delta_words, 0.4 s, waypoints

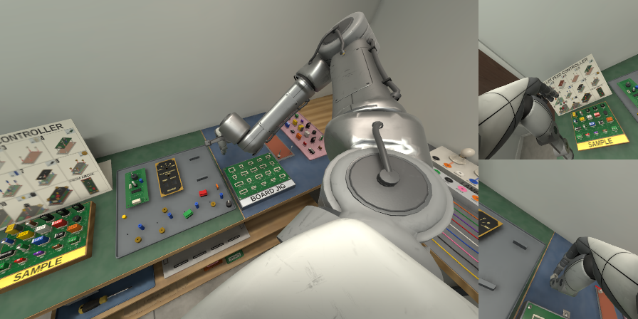R -70 538 532, -1 100 3, -34 -4 94, 1, tips 16 38 134, 17 62 136, 7 48 70, -11 46 62. L -599 220 108, 0 100 0, 63 0 -77, 104, tips 9 10 133, 25 -112 135, 6 -113 135, -11 -113 131. Base. Head -39 48. Camera 637, 0 75 66, 100 0 0

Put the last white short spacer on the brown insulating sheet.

R right 143 away 36 cw 2 close 1t501507498i501493498m500500500r500500500 L right 1 tipaway 0 B500500500 E501500
